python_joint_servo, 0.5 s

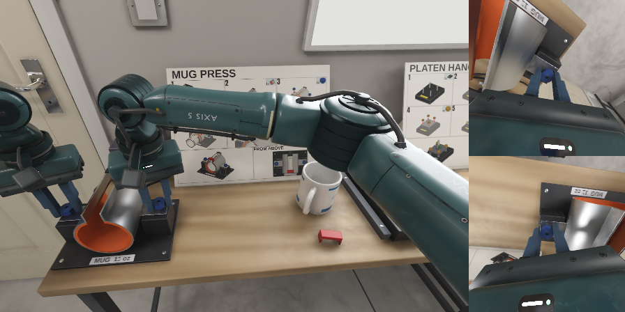R joints 94 -6 -86 74 -87 95 -119, 426 115 82, 0 0 -100, -33 94 0, 25. L joints 93 63 -85 109 94 -96 67, 429 290 80, 1 0 -100, -33 94 0, 23. Torso joints 266. Base. Head -5 36. Camera 116 -8 410, 81 -7 -59, -9 -100 0
right.servo_j([1.639, -0.104, -1.497, 1.288, -1.522, 1.651, -2.078])
right.gripper.move(0.025)
left.servo_j([1.629, 1.091, -1.492, 1.908, 1.637, -1.679, 1.163])
left.gripper.move(0.023)
torso.move(0.266)
base.move(0.000, 0.000, 0.000)
head.move(-0.089, 0.629)

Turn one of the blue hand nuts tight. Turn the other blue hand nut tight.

right.servo_j([1.634, -0.101, -1.496, 1.295, -1.528, 1.648, -1.033])
right.gripper.move(0.000)
left.servo_j([1.612, 1.089, -1.472, 1.912, 1.625, -1.683, 0.117])
left.gripper.move(0.000)
